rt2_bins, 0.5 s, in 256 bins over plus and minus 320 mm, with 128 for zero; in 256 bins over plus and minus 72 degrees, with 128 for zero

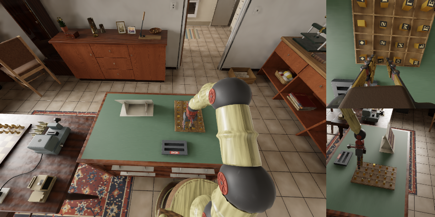R 560 132 47, 0 0 -100, 30 -95 0, 32. Base. Camera 50 211 941, 58 14 -81, 23 -97 0

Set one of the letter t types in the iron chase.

0 128 128 128 128 128 128 226 128 128 128
